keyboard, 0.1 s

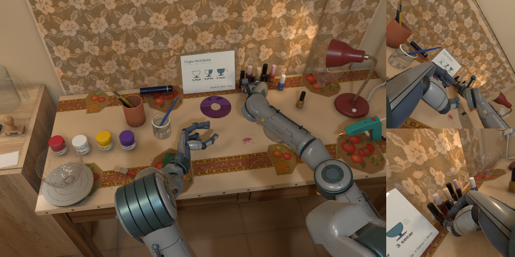R 194 858 946, -45 50 74, 86 2 50, 0, tips 15 36 122, 16 62 122, 7 33 70, -8 29 65, -17 31 57. L 39 770 646, 89 2 46, 46 -1 -89, 35, tips 15 -23 122, 24 -72 123, 6 -72 123, -9 -32 78, -18 -32 70. Camera 1654, -1 76 65, 100 2 0

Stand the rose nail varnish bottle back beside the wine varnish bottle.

R> z5 middle 0 1 4 ring 0 1 3 little 0 -1 3
